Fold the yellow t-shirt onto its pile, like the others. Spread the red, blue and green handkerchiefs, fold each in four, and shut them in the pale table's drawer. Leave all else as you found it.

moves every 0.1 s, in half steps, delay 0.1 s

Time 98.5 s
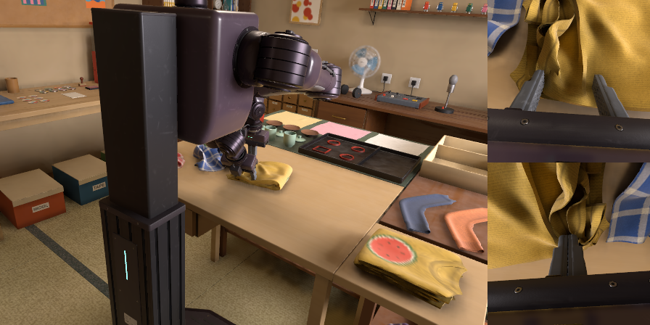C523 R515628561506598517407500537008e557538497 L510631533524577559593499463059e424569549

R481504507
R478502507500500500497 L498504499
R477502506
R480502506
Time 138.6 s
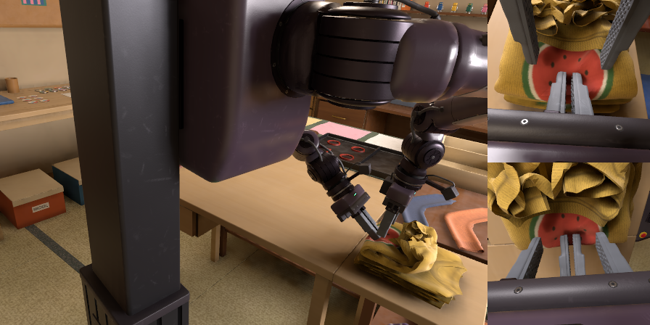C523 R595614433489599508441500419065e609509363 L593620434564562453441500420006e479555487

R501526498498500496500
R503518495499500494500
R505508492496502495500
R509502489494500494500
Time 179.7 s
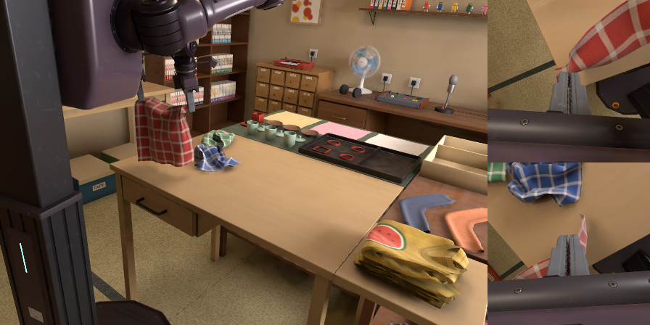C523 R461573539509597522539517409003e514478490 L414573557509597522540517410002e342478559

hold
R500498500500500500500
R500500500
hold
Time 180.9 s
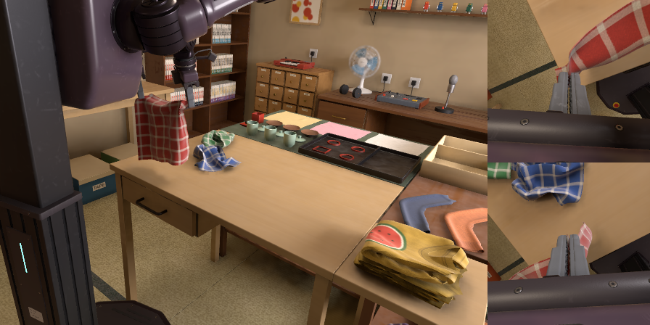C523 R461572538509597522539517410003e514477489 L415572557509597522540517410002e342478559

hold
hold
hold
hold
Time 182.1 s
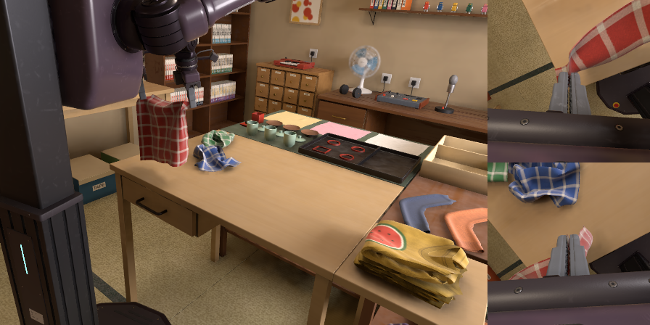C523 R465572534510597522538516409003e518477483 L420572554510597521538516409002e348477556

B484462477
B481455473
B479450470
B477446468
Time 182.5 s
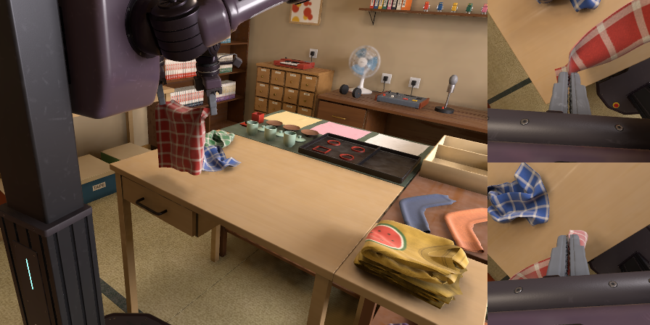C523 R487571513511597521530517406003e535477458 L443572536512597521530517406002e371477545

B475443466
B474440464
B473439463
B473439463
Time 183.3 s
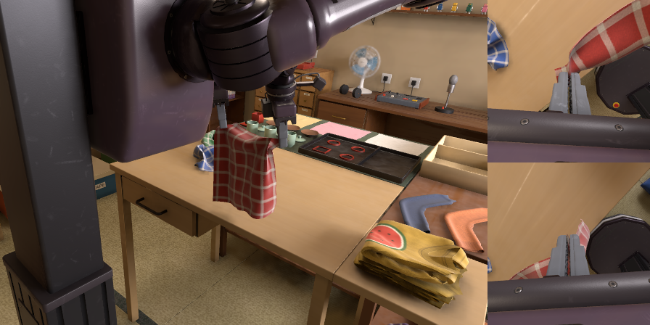C523 R534572449515597519509517402003e569477386 L497572481516597518509517402002e427478506

B483460476
B487467481
B490475485
B493483490
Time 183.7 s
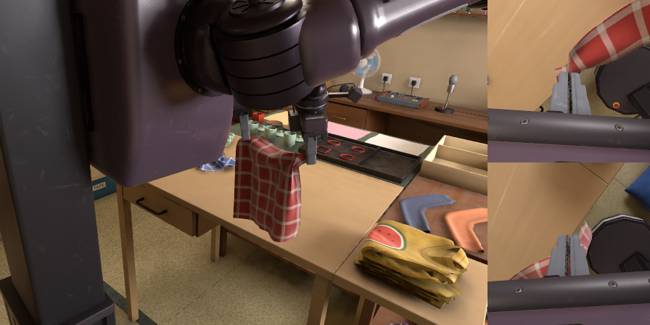C523 R545571429516597518503517402003e576477364 L510572463517597517503517401002e442478492

B497492495
hold
hold
hold
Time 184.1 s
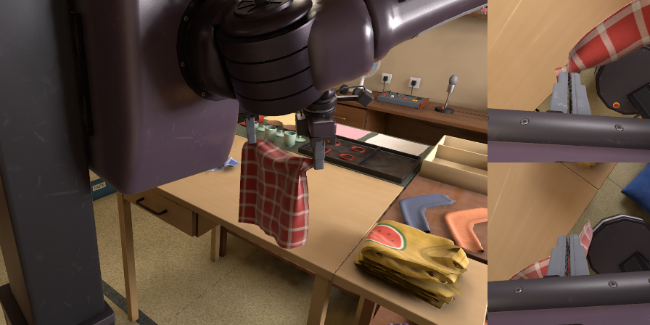C523 R546572427517597517502517401003e577477361 L511572462517597517502517401002e444478490

hold
hold
hold
hold
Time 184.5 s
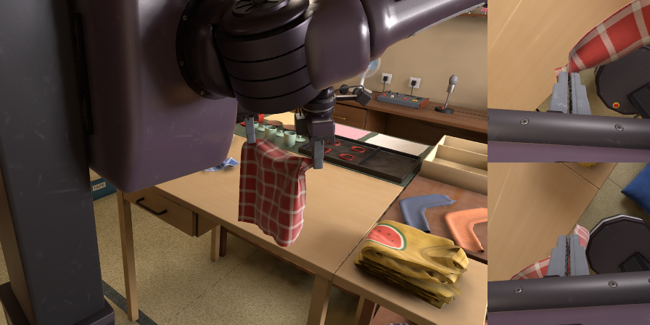C523 R546571426517597517502517401003e577477361 L511572461517597517502517401002e444478490

hold
hold
hold
hold
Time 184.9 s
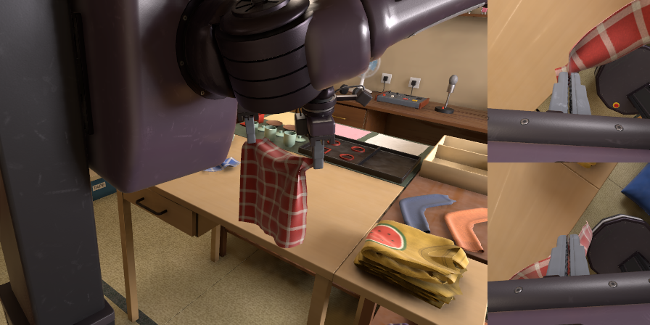C523 R546572427517597517502517401003e577477361 L511572462517597517502517401002e444478490

hold
hold
hold
hold
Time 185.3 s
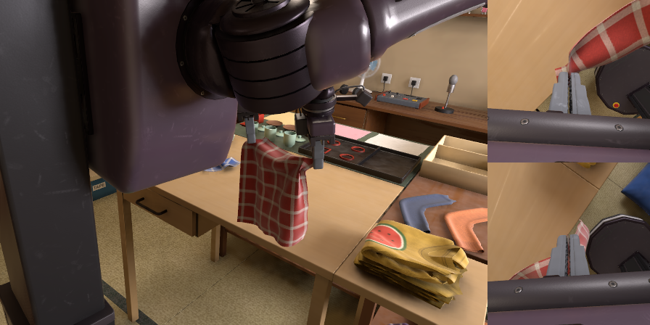C523 R546572426517597517502517401003e577477361 L511572461517597517502517401002e444478490

R498506496502504501500 L496506495500498500500
R500514493503510502500 L494514491500496500500
R501518491502514504500 L493518488500496500500
R500520488502514504500 L493520488500496500500
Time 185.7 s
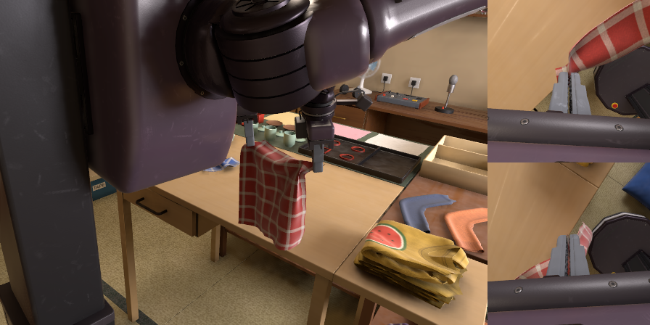C523 R547574425516597517495518402003e578479360 L510575460517597517505516401002e446479491

R500524488505516503500 L492522487500494500500
R500526488505518503500 L490524486500494500500
R500526488504518505500 L491524485501494498500
R500526488504518505500 L491526485503494499500
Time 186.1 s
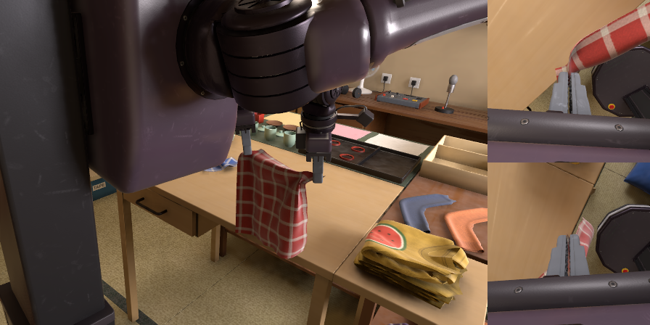C523 R547580423515597518482521404003e580484359 L508580458516597518509517402002e449482491

R500526488504518505500 L490526486502494501500
R500524488504516505500 L492524487500494500500
R500522488505516503500 L492522487500494500500
R500522488503516502500 L490522489500494500500
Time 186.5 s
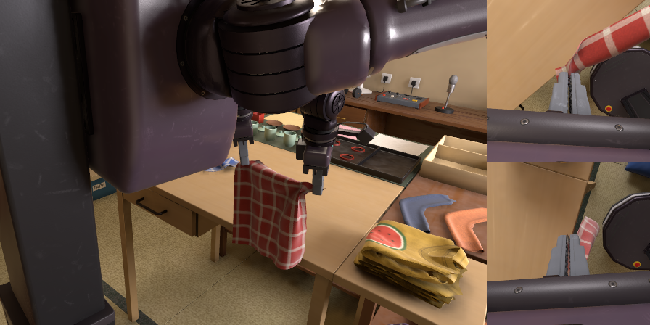C523 R548586421515597519469523408003e581488357 L507586455515597519514517402002e454485490

R501518491502512504500 L492518490500494500500e514504497
R500516493502510504500 L494514491e516504494
R500508493502506501500 L493508496
L496502499500498500500
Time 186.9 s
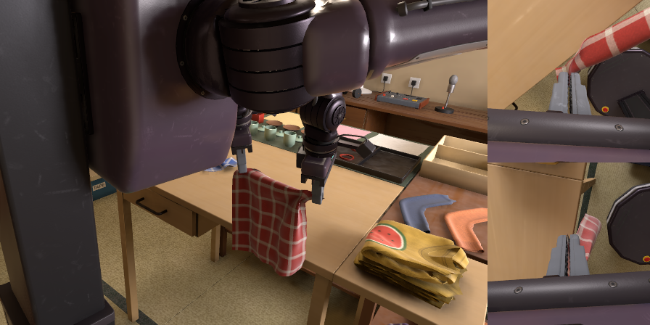C523 R548590420514597520461524411003e582491356 L506589453514597519516517403003e456486490

R498498499
hold
hold
hold
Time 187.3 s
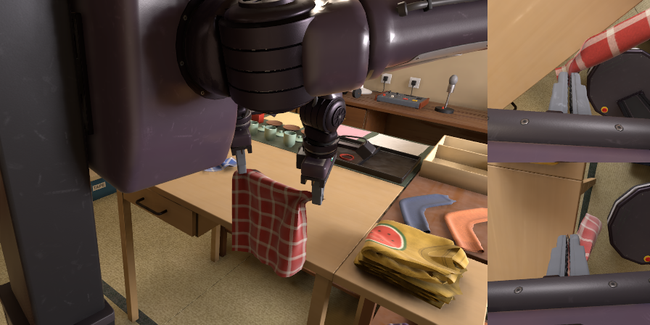C523 R548589420514597520461524411003e582491356 L506589453514597519517517403003e456486490

hold
hold
hold
hold
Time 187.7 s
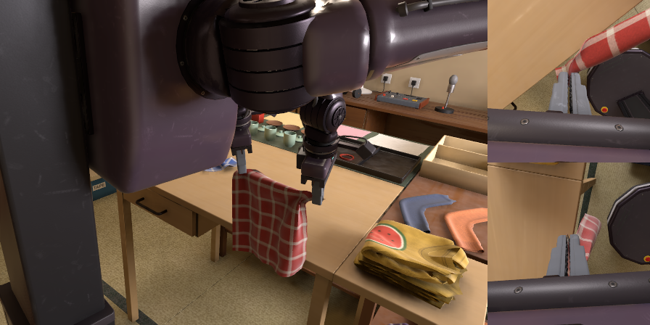C523 R548589420514597520461524411003e582491356 L506589453514597519517517403003e456486490

hold
hold
hold
hold
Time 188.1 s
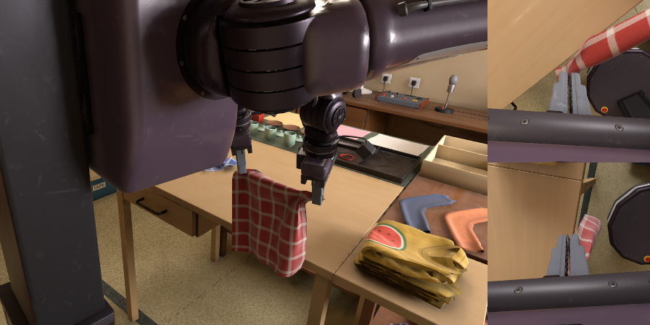C523 R548590420514597520461524411003e582491356 L506589453514597519517517403003e456486490

R505506508 L502508508502500501500
R512514518501498498500 L508516517503500499500
R516518523501496496500e498504518 L512518522
R517518525501496496500e498500518 L515520524503500499500
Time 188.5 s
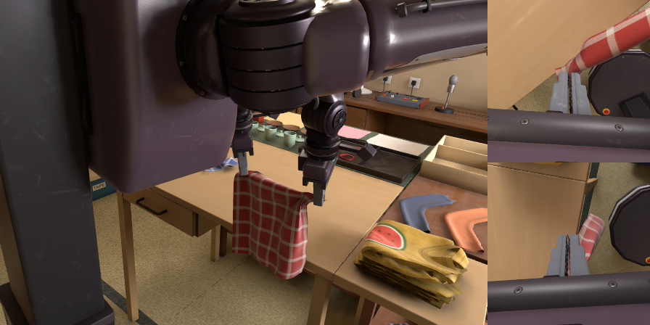C523 R550592423515597521463525411003e582492358 L508592456515597520517518403003e456488490

R517518525502496497500 L514522526504500498500
R519520526502496497500 L516522527504500498500
R519520529502494497500 L518522528
R523522531502494497500 L518524531504500498500
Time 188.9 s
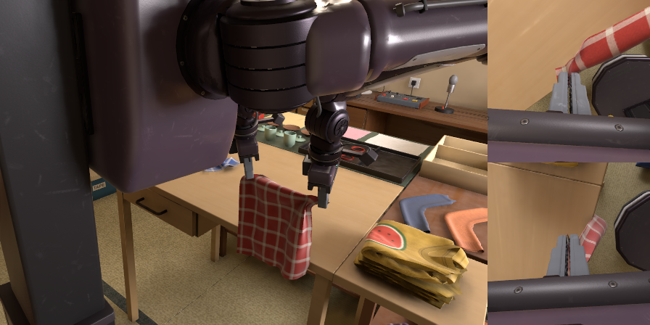C523 R555597429516596522466527410003e581494361 L512598462516596522517519403003e457492491

R524524532501496496500 L519526534
R525524535502496494500 L520526535504500498500
R524526537503494495500 L522526536504500498500e511514498
R526526536503492495500 L522526536505498496500e515512495
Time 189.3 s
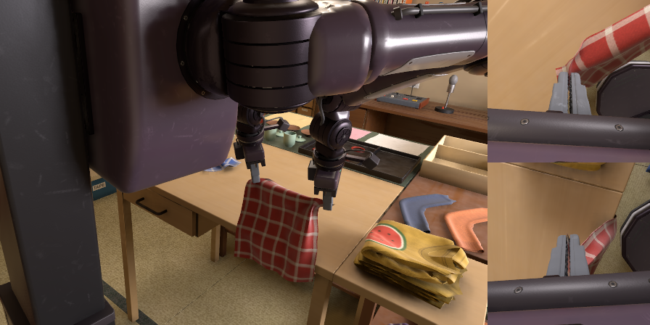C523 R560603437518595524470529409003e581498366 L517604470518595524517521404003e458495491

R528526537504492493500 L524528537507498497500
R528526537504492493500 L525528538508500495500
R527528539504490491500e490514530 L526528541506500494500e503534502
R529528540504490491500e489514531 L526528541506500494500e498540503
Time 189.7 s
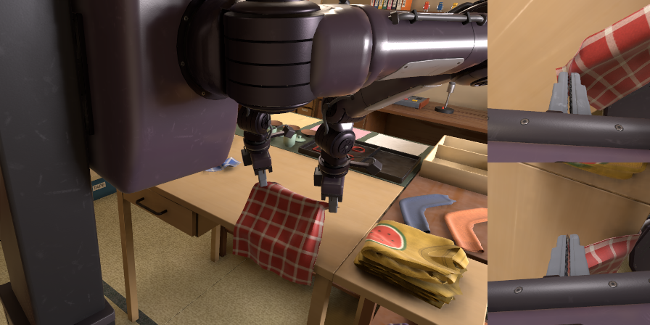C523 R566610446521594528478532408003e579501371 L523610478520594529518525405003e460500491

R528526542505490492500e490518527 L526526541508500495500e507534500
R529526540505490492500 L525524542508500495500
R532524540505490492500e492530519 L528522542508500495500
R530522538505490492500e493540515 L529522540508500495500e506530499
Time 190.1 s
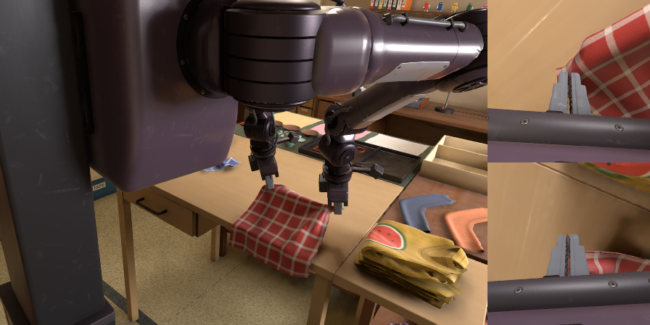C523 R573616455524591533486536408003e577506376 L530616487523591533519529406003e461505491

R532520540504490491500 L529520540509500494500e501538498
R529518540504490491500 L526518541506500494500
R529516540505490489500 L525516542506500494500
R527516539504492491500 L526514541508500495500
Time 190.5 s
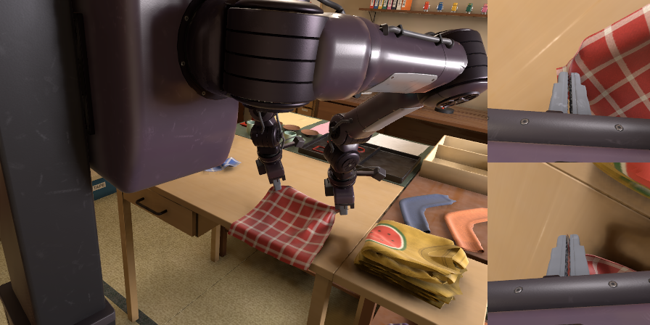C523 R579621464528589537496540408003e574512381 L536621496527589537520533408003e461511490

R526514536505492492500e484530521 L525512538508500495500
R526512536505492492500e486536515 L524510537508500495500
R526512534503492492500e482534520 L523510534506500494500
R524512532503492492500 L523508534505498496500e504530493
